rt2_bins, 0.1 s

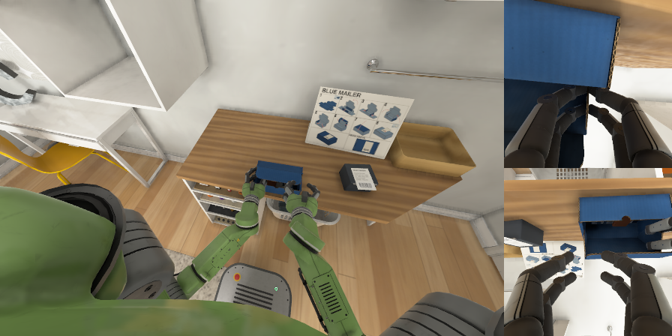R 440 -114 170, 87 0 -49, 0 100 0, 39, tips 19 -28 146, 18 28 147, -18 28 146, -18 -27 146. L 528 70 95, 98 8 -18, -10 99 -9, 0, tips 18 6 146, 18 -7 146, -18 -8 145, -18 5 145. Base. Camera 101 -32 724, 57 17 -80, 24 -97 -3

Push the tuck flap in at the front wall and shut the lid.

0 131 132 132 114 135 142 173 128 128 128 128 128 128 128 128 128 128 128 128 128 128 128 128 128 128 255 128 128 128 128 128 128 128 128 128 128 128 128 128 128 128
